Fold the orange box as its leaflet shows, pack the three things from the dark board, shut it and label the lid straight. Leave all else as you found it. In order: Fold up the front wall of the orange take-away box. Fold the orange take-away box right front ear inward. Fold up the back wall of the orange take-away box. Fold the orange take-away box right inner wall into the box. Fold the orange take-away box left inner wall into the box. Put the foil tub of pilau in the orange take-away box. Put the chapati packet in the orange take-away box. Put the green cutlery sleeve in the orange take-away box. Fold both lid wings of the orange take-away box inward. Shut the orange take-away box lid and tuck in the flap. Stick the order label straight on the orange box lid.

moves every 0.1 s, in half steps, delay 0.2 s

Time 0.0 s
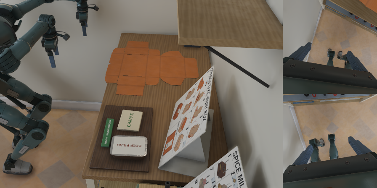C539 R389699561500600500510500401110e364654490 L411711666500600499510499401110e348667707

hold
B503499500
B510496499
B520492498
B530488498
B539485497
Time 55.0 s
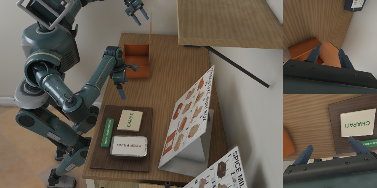C539 R481711511517598508497509400110e436679444 L508690660559570460572432488065e404669698

R510500384507498510500 L596494503e578470466
R510500384505500510500 L554498499
R510498384505500510500
R510496384505498510500
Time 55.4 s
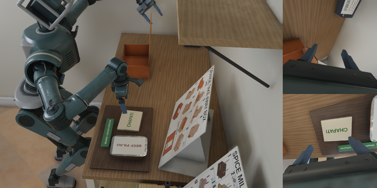C539 R484711486509599514496514401110e420680436 L526688661562567459573432499075e418663692

R512500384505498510500 L500500500
R512506382504500508500
R509508398502500506500
R508508432
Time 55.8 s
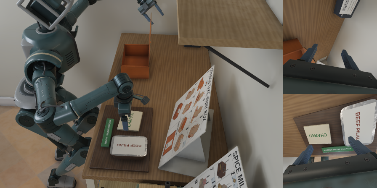C539 R486711461502598518496519402110e415680434 L526688661562567460573431499075e418664692

R506506458
R506506470
R504506470
R504508470500500500500
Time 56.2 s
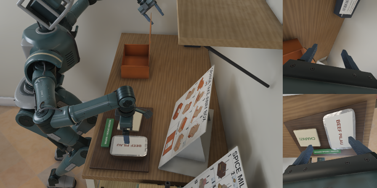C539 R487713449500598519496519402110e415680434 L526688661562567460573431499075e418664692

R506506470
R505504472e508514502 Le500500500
R503504480e506520504
Re504514502
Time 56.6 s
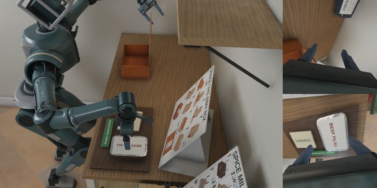C539 R488714443500598519496519402110e416681435 L526688661562567460573431499075e418664692

R500500498
hold
hold
hold
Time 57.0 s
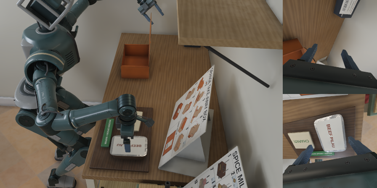C539 R488714442500598519496519402110e416683435 L526688661562567460573431499075e418664692

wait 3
R498514508476500501500
R495530516454498502500
R497538518450498501500
R501538514458500502500
R502544508474500503500
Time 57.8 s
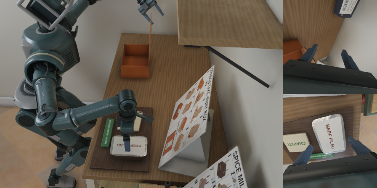C539 R487718444499600497497497400110e416684435 L526688661562567460573431499075e418664692

R500546500488500501500
R499532486 L500500500
R499514474
R499516478
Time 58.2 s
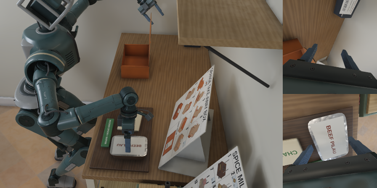C539 R487727445498598480497480402110e416686435 L526688661562567460573431499075e418664692

R499524486502500500500
R498524492514500499500
R500516498526500497500
R500510502530500498500
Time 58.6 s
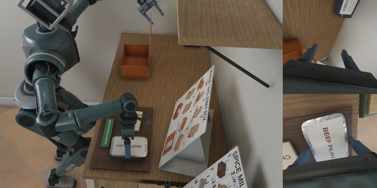C539 R487731441499598483497483402110e414686434 L526688661562567460573431499075e418664692

R500506504530500500495
R500502504520500499500
R502502502508500498495
hold
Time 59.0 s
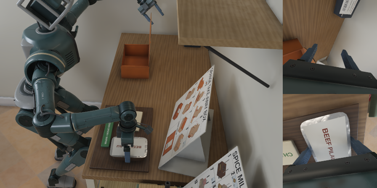C539 R487733442500600502497502400110e413685434 L526688661562567460573431499075e418664692

R500500502500500500495
R500490502500500500495
R500476502502500500504
R500454500
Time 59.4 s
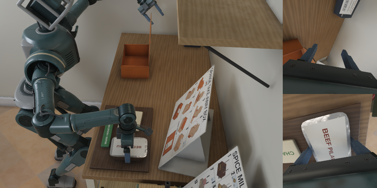C539 R487733442500600504497504400107e412685434 L526688661562567460573431499075e418664692

R500440500
R500456500
hold
hold
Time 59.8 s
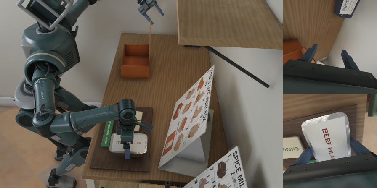C539 R487725442500600505497505400106e413684434 L526688661562567460573431499075e418664692

R500498500
hold
R499494510500504500500
R499488528500510500500
R499478558500522500500
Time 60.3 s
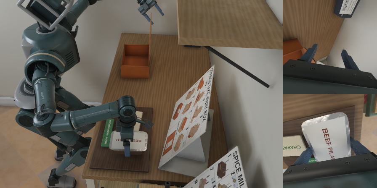C539 R487724442500600505497505400106e414684434 L526688661562567460573431499075e418664692

R501468592500536500500
R500462614500546500500
R498464622500548502500
R498472624500550502500
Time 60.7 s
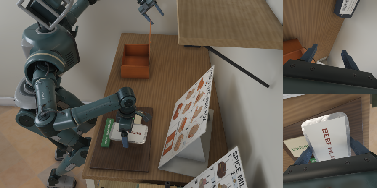C539 R487720454501600505480505402106e416685435 L526688661562567460573431499075e418664692

R500482624500550500500
R500488624502552500500e557490527
R499490626502552500500e562472533
R499490626502552500500e568466542
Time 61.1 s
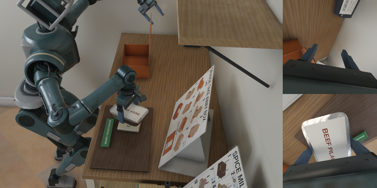C539 R487714480502600503447504416106e427687440 L526688661562567460573431499075e418664692

R499492626500550500500e571468552 Le500498500
R500490624500550500500e573466562
R499490626502552500500e572464572
R499490626502552500500e566460576
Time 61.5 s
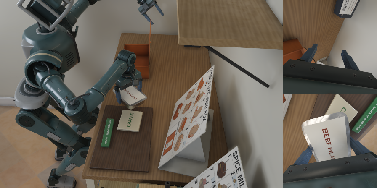C539 R487712511503600502417504445106e446679452 L526688661562567460573431499075e418663692

R500490624500552498500e565464590
R502490624500548498500e561474597
R502494624502544500500e555484605
R504494624502534500500e546482613
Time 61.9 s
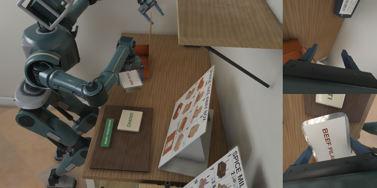C539 R486710538505600500402505480106e460671471 L526688661562567460573431499075e418663692

R506498624500520500500
R509500627500510500500
R512502625
R514502625502500498500
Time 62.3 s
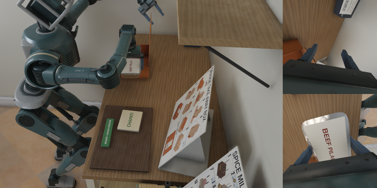C539 R487710565504600499400504501106e468668496 L526688661562567460573431499075e418663692

R516502625
R520502625
R522504625
R515504597 L500500500
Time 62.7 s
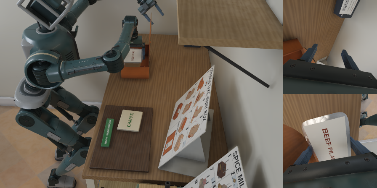C539 R490711592504600499400504502106e468667524 L526688661562567460573431499075e418663692

R508502544
R506498508
hold
hold
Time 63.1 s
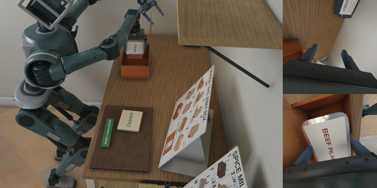C539 R492712608505600499400505502106e463667538 L526688661562567460573431499075e418663692

R504536498
R506574498
R504594498
R500588498
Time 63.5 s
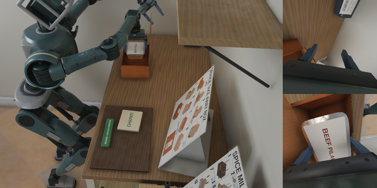C539 R492717608505600499400505502106e464671537 L526688661562567460573431499075e418663692

R498568498
R500546500
R500522500
hold
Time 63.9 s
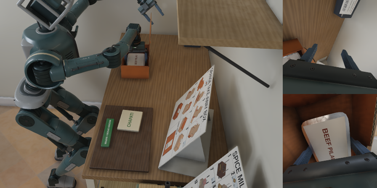C539 R493735608505600500400505502106e465680536 L526688661562567460573431499075e418663692

hold
R500498500
hold
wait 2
R500500500500500500510
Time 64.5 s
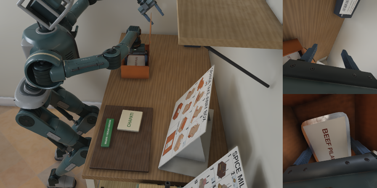C539 R493736608505600500400505502106e465680536 L526688661562567460573431499075e418663692

hold
R500498500
R500480500
R498454500
R496418500
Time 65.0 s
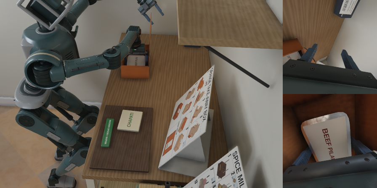C539 R493736608505600500400505502110e465680536 L526688661562567460573431499075e418663692

R494394496
R490408461
R488442417
R488474387
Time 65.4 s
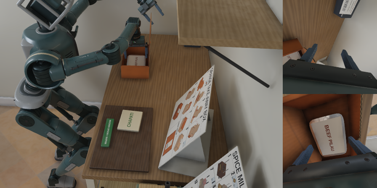C539 R492717607505600500400505502110e465669533 L526688661562567460573431499075e418663692

R487490375
R485498373
R485502373
R487504371498502502500
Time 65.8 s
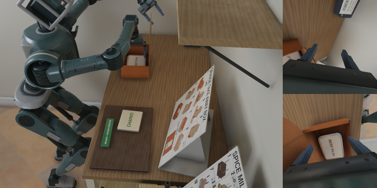C539 R489711583505600500400505502110e469668507 L526688661562567459573431499075e418663692

R491506371
R495512372500504504500
R497518372500506504500
R499520374500506504500
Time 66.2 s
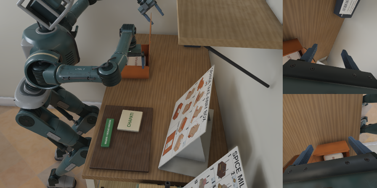C539 R487712556505600500400505503110e464670481 L526688661562567459573431499075e418663692

R500518376498506504500
R501518374498506504500
R501518374500506502500
R500518376500506502500
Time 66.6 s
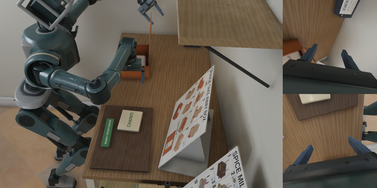C539 R487715529502600500400502507110e452675459 L526688661562567459573431499075e418663692

R500518376500506504500
R500518378500506504500
R500518380500506502500
R500512416
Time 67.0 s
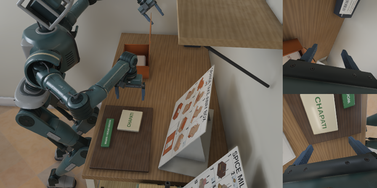C539 R488719502500600500401500512110e436678445 L526688661562567459573431499075e418663692

R500504468
hold
hold
R502528498e500500502
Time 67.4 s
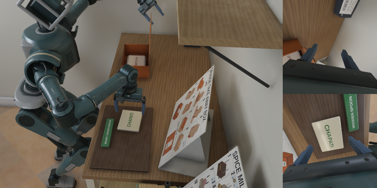C539 R488721488500600500401500514110e430679441 L526688661562567460573431499075e418663692

R502556496
R500560498
R500548500
R500534500
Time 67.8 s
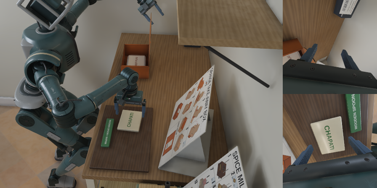C539 R488729487500600500401500514110e429681440 L526688661562567460573431499075e418663692

R500524500
R500512500
hold
hold
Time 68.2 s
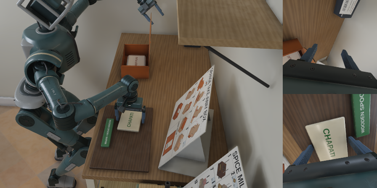C539 R488736487500600500401500514110e429682440 L526688661562567460573431499075e418663692

R500500500500500500496
hold
R500500500500500500496
hold
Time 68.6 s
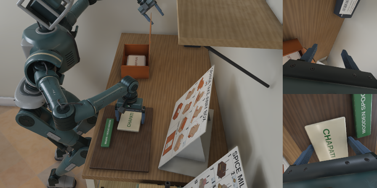C539 R488736487500600500401500514106e429682440 L526688661562567460573431499075e418663692

R500500500500500500496
hold
R500500500500500500496
hold
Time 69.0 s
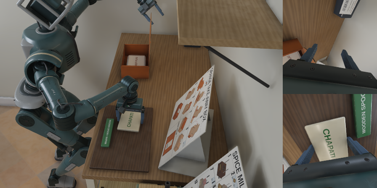C539 R488736487500600500401500514099e429682440 L526688661562567460573431499075e418663692

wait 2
R500494500
R500482500
R500464502
R500448502
R500452500
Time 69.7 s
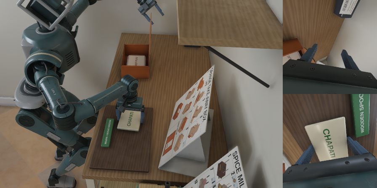C539 R488732487500600500401500514099e429682440 L526688661562567460573431499075e418663692

R500474500
hold
R500500500
hold
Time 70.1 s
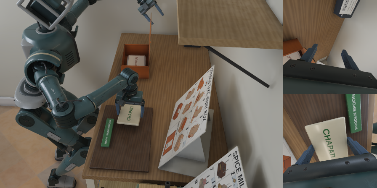C539 R488726488500600500401500514099e429680440 L526688661562567460573431499075e418663692

hold
R499490516
R498480536500498500500
R498464568498496500500
R497452594500496500500e560474541
R496458612500494502500
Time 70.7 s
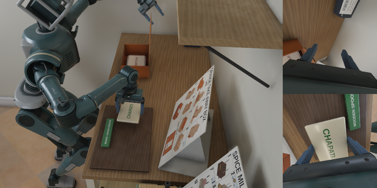C539 R487723493500600500401500513099e434679443 L526688661562567460573431499075e418663692

R496472618500494502500
R498482622500494500500
R498486622500494498500
R496488620502492500500
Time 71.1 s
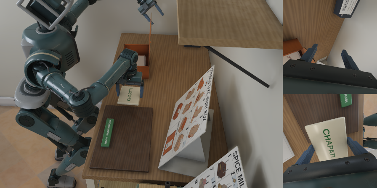C539 R487715517499600499400499509099e450675457 L526688661562567460573431499075e418663692

R496488620502494500500
R500488622500494500500
R502492622
R504498620502496500500
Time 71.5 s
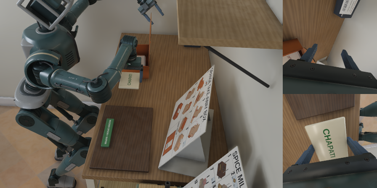C539 R486712543499600499400499504099e463672477 L526688661562567460573431499075e418663692

R508500621
R512502623
R512504623
R514504621
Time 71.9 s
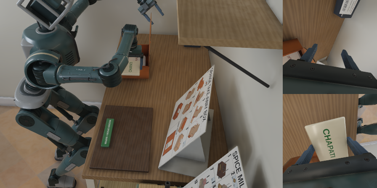C539 R487712570499600500400499502099e469670501 L526688661562567460573431499075e418663692

R516504621
R518506621
R518508613
R512504571
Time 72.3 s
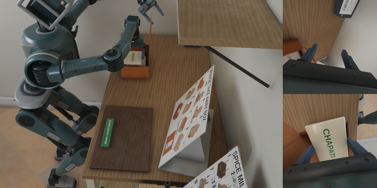C539 R489713596499600499400499502099e467669528 L526688661562567460573431499075e418663692

hold
hold
R504500496
hold
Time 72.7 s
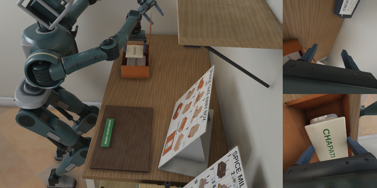C539 R491714608499600500400499502099e463669539 L526688661562567460573431499075e418663692

R502506500
R504538500
R508570498
R508572498
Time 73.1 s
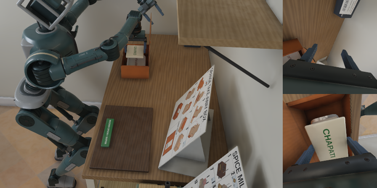C539 R491715608499600500400499502099e463671539 L526688661562567460573431499075e418663692

R504554498
R500530500
hold
hold
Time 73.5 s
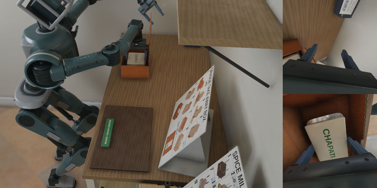C539 R492729608499600500400499502099e464677538 L526688661562567460573431499075e418663692

hold
hold
R500500500500500500511
hold
hold
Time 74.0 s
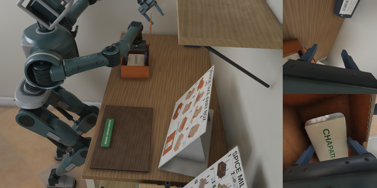C539 R492729608499600500400499502100e464677538 L526688661562567460573431499075e418663692

hold
R500496500
R498474500
R498448498500500500460
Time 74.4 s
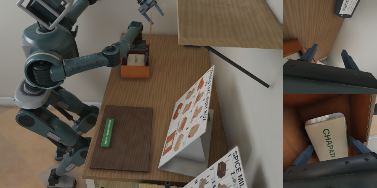C539 R492729608499600500400499502110e464677538 L526688661562567460573431499075e418663692

R495422488500500500460
R492414470500500500460
R487440435500500500460
R487476401500500500461
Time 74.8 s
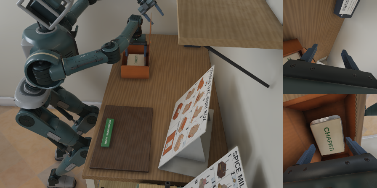C539 R491714605500600500400500502086e465669535 L526688661562567460573431499075e418663692

R488496383
R486498381
R486498383
R486500383
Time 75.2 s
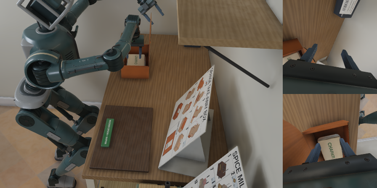C539 R489711582500600500400500502050e469668510 L526688661562567459573431499075e418663692

R482504381
R478508381
R476512385498502502500
R474514386
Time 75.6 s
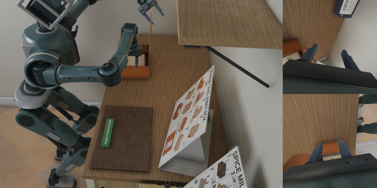C539 R486711560500600501400500502047e468670491 L526688661562567459573431499075e418663692

R470514386
R470514386e437512399
R470514386e427510402
R470514386500502500500e419512410
